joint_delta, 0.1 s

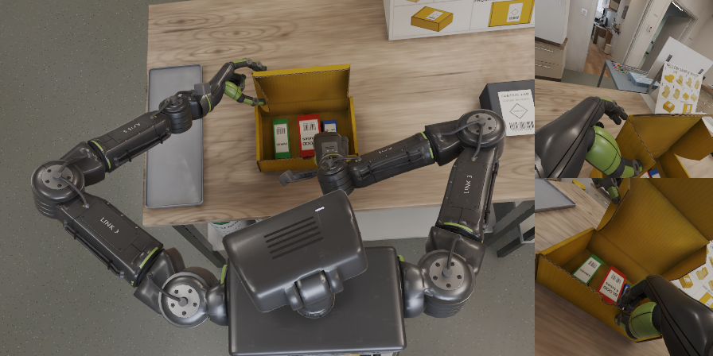R joints 79 26 -99 130 33 -96 104, 387 -37 923, 8 1 -100, 100 1 8, 0, tips 15 40 124, 25 52 124, 7 52 124, -10 43 56, -22 42 51. L joints 106 52 -125 105 22 1 142, 538 98 1035, 0 -86 -51, -100 1 0, 68, tips 16 -3 124, 24 -86 125, 6 -86 126, -10 -40 66, -22 -39 60. Torso joints 436. Base. Camera -87 -12 2179, 32 8 -94, -4 -99 -10

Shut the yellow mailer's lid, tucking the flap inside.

R489499487489490509499500t505536479i494483491m498483490r500500500l500500500 L501474505486511491507497t502496500i500500500m500500500r500500500l500500500 B500500500
